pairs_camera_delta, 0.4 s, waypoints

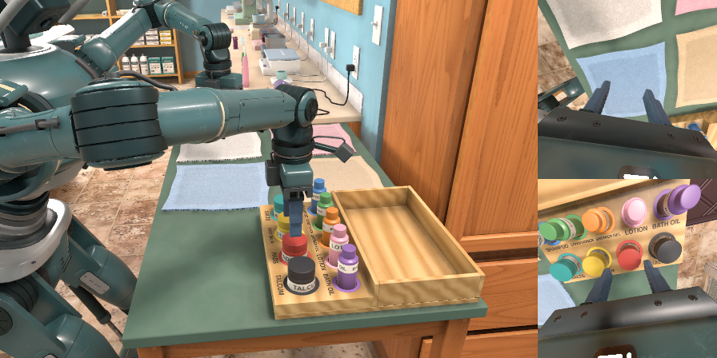R 41 72 768, 2 89 45, 12 45 -88, 56. L -123 -153 1127, 2 89 45, 93 14 -33, 58. Base. Camera 522, -2 -89 -45

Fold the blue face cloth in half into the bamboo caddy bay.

R: position x=-30 y=-17 z=+39 rotation rx=-0.2 ry=-13.9 rz=-7.2 | L: position x=-2 y=+9 z=+9 rotation rx=+0.0 ry=+25.4 rz=+12.3 | base forward=+0 left=+0 turn_left=+0.0
